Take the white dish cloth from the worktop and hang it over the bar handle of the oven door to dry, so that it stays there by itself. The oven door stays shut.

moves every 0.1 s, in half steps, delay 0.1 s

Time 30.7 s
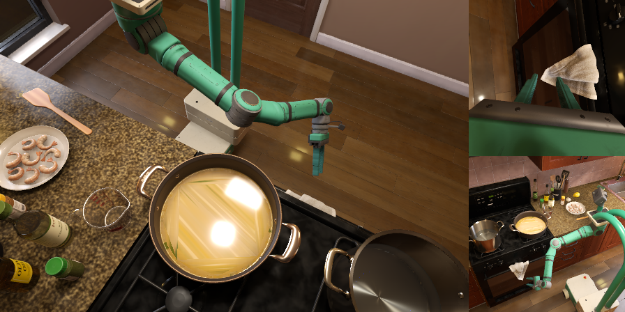C561 R596772378501562422445435448050e512690401

hold
hold
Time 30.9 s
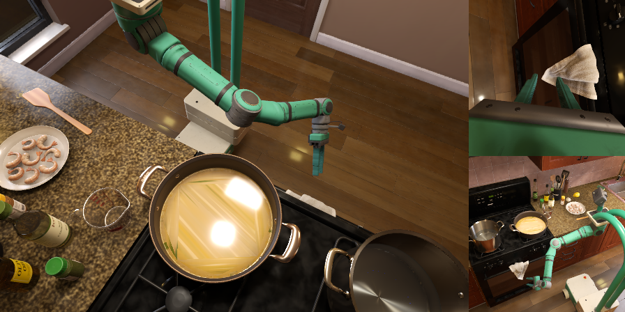C561 R596772378501562422445435448050e512690401

hold
hold
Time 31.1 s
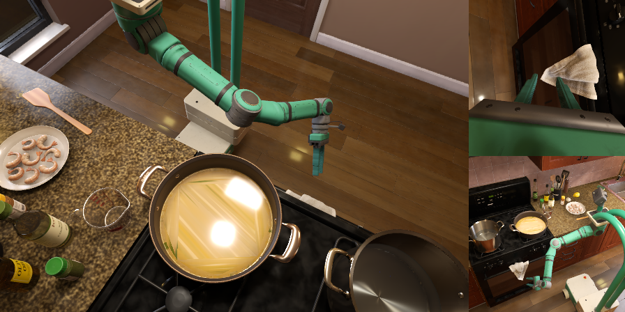C561 R596772378501562422445435448050e512690401

hold
hold
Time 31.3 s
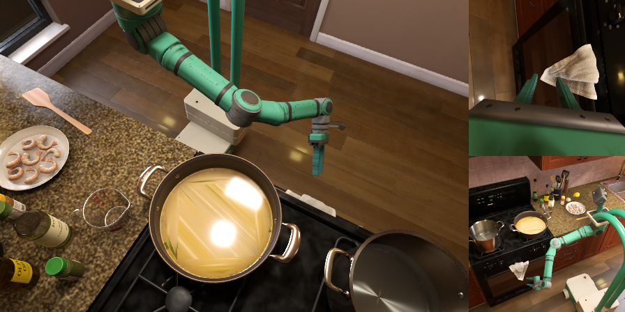C561 R596772378501562422445435448050e512690401

hold
hold
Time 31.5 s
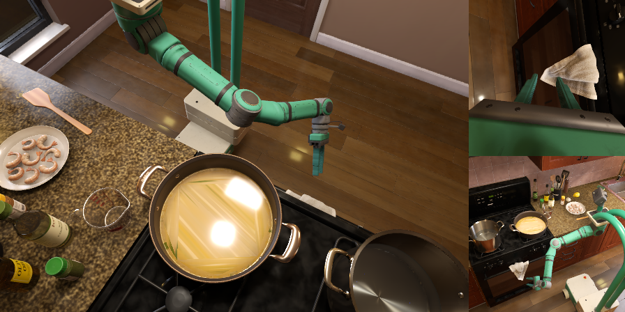C561 R596772378501562422445435448050e512690401

hold
hold
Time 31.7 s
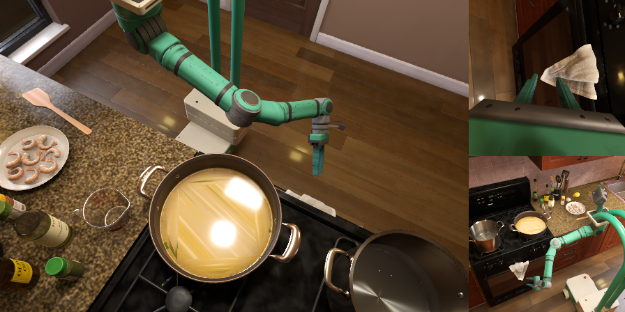C561 R596772378501562422445435448050e512690401

hold
hold
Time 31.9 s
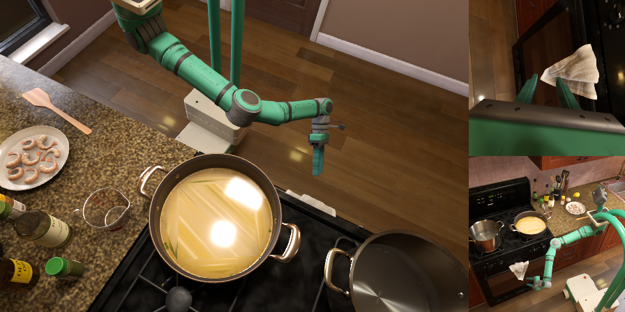C561 R596772378501562422445435448050e512690401

done
